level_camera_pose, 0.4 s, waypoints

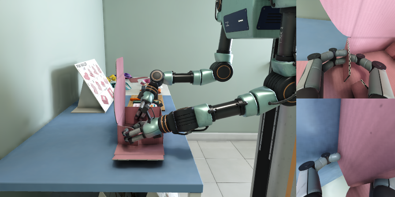R -53 353 982, -41 77 -49, 20 -45 -87, 19, tips 0 -20 126, 12 19 128, -12 15 131. L -82 320 757, -87 35 36, 33 -13 93, 0, tips 0 10 130, 12 -4 128, -12 -7 132. Base. Camera 373, 0 24 97, 100 0 0
R487588496459577451520455413019t500500500i500500500m500500500 L479580439413535536533487593000t500500500i500500500m500500500 B500500500

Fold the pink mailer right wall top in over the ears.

R487590495461576449522453414004t500507499i500494499m500493496 L479581440414535536534486593000t500482486i500514491m500517487
